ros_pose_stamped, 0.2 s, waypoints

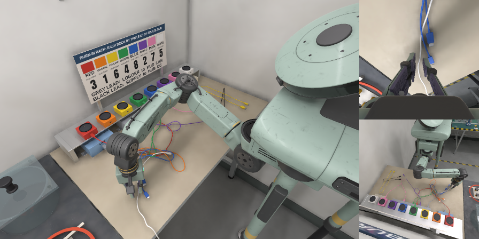R 496 349 892, 0 0 -100, -61 -79 0, 17. Base. Camera 123 525 1582, 49 -56 -67, -76 -66 -1
pose: {position: {x: 0.4957, y: 0.3494, z: 0.8918}, orientation: {x: -0.947, y: 0.322, z: 0.002, w: 0.001}}
gripper: {position: 0.0170}
base: {forward: 0.0000, left: 0.0000, turn_left: 0.000}

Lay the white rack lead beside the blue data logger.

pose: {position: {x: 0.4948, y: 0.3488, z: 0.8811}, orientation: {x: -0.939, y: 0.345, z: 0.002, w: 0.001}}
